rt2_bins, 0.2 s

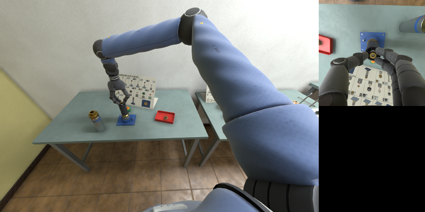R 806 73 213, -1 0 -100, 28 96 0, 18, tips 0 -21 176, 15 19 178, -15 19 178. Base. Head -16 41. Camera 139 -26 705, 72 -21 -66, -28 -96 0

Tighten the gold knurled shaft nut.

0 129 128 128 128 128 205 225 128 128 128 128 128 128 128 128 128 128 128 128 128 128
